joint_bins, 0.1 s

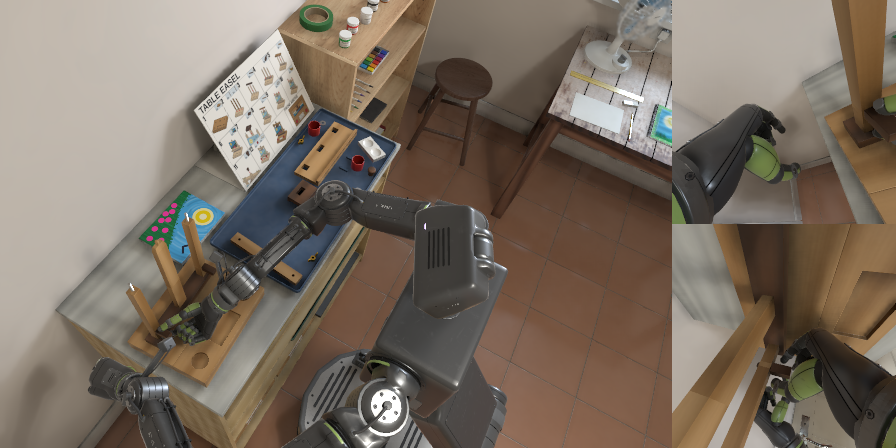R joints 76 -2 -96 73 52 -31 -144, 543 255 105, 52 86 1, -3 3 -100, 15, tips 15 25 124, 15 69 126, 7 42 72, -10 40 64, -21 39 58. L joints 102 68 -121 96 51 -33 66, 573 386 82, 19 -9 -98, -97 -16 -17, 36, tips 15 -12 124, 15 -81 125, 6 -44 74, -10 -40 66, -21 -39 60. Torso joints 422. Base. Camera 84 483 1276, 19 -51 -84, -87 -49 10

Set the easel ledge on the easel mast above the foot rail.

127 133 129 136 123 126 132 41 128 128 128 128 128 128 128 128 128 128 128 128 128 128 128 128 128 128 128 128 128 128 95 128 128 128 128 128 128 128 128 128 128 128 128 128 128 128 128 128 128 128
